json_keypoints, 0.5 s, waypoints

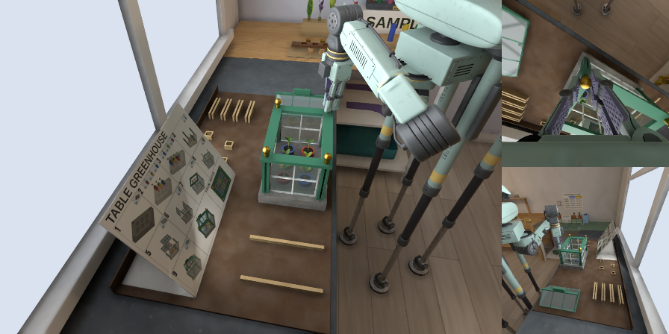R 449 -67 217, 1 0 -100, 1 100 0, 19. Base. Camera 939 649 750, -22 -69 -69, -94 33 -2
{"arm": {"points": [447.6, -66.8, 336.7, 448.6, -86.1, 216.7, 448.8, -47.2, 216.7]}, "base": [0.0, 0.0, 0.000]}

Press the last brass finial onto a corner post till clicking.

{"arm": {"points": [447.5, -66.9, 327.1, 448.5, -76.7, 207.1, 448.6, -56.7, 207.1]}}
